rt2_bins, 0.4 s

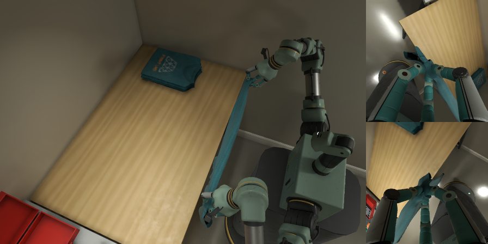R 372 -295 394, 42 0 -91, -91 1 -42, 7, tips 0 -19 144, 8 -2 146, -8 -1 146. L 376 296 394, 43 0 -90, 90 0 43, 5, tips 0 17 145, 8 -1 147, -6 1 146. Base. Camera 355 553 1297, 22 -50 -84, -93 -37 -3

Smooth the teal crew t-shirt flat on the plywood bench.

0 130 128 92 128 146 127 203 128 128 128 128 128 128 128 128 128 130 128 92 128 146 128 194 128 128 128 128 128 128 128 128 128 128 128 128
